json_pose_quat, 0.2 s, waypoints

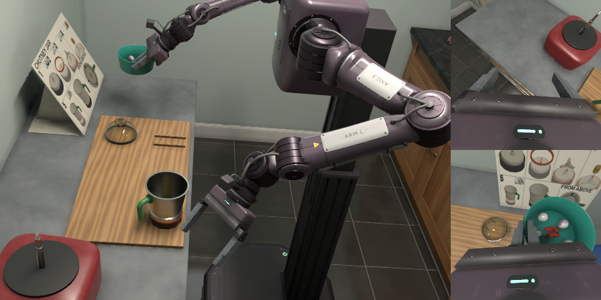R 555 -324 224, 73 4 -69, 18 -97 14, 7. L 313 526 265, 56 43 -71, 61 -80 0, 110. Base. Camera 364 1357 1148, -7 -80 -60, -99 1 10
{"right": {"position": [0.555, -0.324, 0.224], "rotation": [0.028, 0.912, 0.109, 0.395], "gripper": 0.007}, "left": {"position": [0.313, 0.526, 0.265], "rotation": [0.123, -0.876, -0.295, -0.361], "gripper": 0.110}, "base": [0.000, 0.000, 0.000]}

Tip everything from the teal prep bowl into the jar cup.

{"right": {"position": [0.526, -0.277, 0.224], "rotation": [0.000, 0.902, 0.175, 0.396], "gripper": 0.000}}
